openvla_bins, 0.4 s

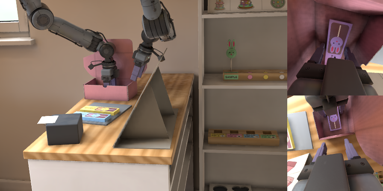R -34 -90 1853, -32 87 37, 30 -28 91, 60. L -158 -15 1925, 5 96 28, -28 28 -92, 67. Base. Camera 534, -5 -96 -28

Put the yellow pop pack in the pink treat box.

128 128 128 128 128 128 163 125 72 103 128 128 128 181 128 128 128
